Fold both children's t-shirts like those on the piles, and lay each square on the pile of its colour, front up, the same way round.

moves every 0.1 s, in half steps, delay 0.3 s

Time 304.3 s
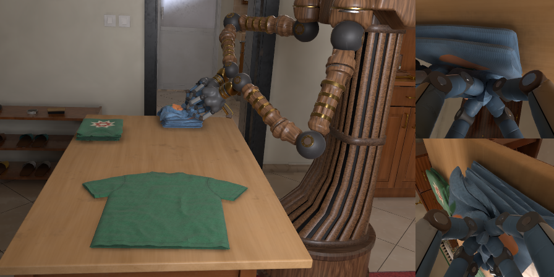C519 R490620738431557455570539441009t500486674i513501674m497514674r484498675e546527853 L492621714424557530528571436010t500515675i515500674m501485675r487500673e609625617

hold
R500500498502502498500t500511493i482499488m503481487r521502486 Lt500488493i481500488m499520487r518500489
R500500498502502496500t500502498i493499496m503492495r510502494 L504502496502500498500t500497498i492500496m499509495r506500497
R502500498501500494500t500488504i512499504m503510503r492502502 L505502494503500494500t500511503i509500503m499490502r488500504
R502500500501500492500t500484505i517499505m503516505r486502504 L503502494501500490500t500515504i515500505m499485504r483500505
R500498500501500488500t500484505i518500505m501517505r484502504 L503502494501500488500t500515504i516499504m500483504r481500505
R500500500501500486500t500492502i511500503m500511503r490500503 L503502494501500486500t500507502i510499503m500490503r489500503
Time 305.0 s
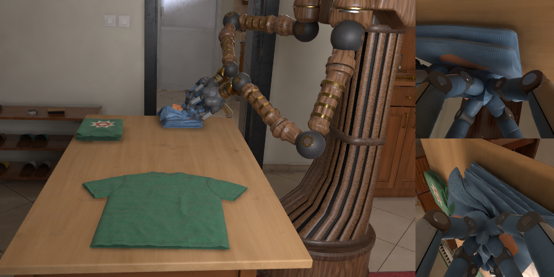C519 R490621738432559456571538441011t500485674i514500674m498515674r484498675e545525852 L492621714425558531529572437011t500516675i516500675m501485675r487500674e609624617

R500498498502500482500t500498500i504500501m500503501r497500501 L503502492502500482500i503500501m500496501r496500501
R500498498504500478500 L503502494502500478500m500501500r501500500
R500498500506500474500 L503500492500500474500t500499500m500501500
R502500502507502470500i499500500e506414478 L505500492499498472500
R502498504507502470500e510424481 L505500492499498472500
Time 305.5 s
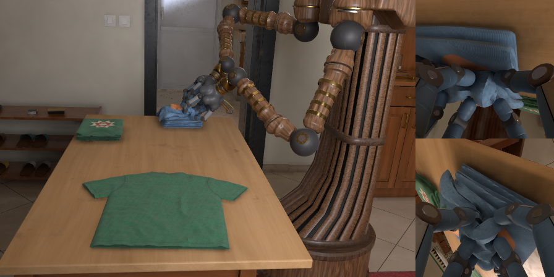C519 R490621739440568457575529441043t500469679i531500679m500531679r469500679e543515849 L493621714433568531539568438042t500531679i531500679m500469679r469500679e603622617

R504498502506502472500e510430481 L505500492499498472500
R506498505506502474500e508436475 L507500493498498474500
R508500505508502477500e508440473 L509502491496498478500
R510500505510504479500e507446468 L513504489494498479500
R513502507512504481500e505450466 L515504487494496479500
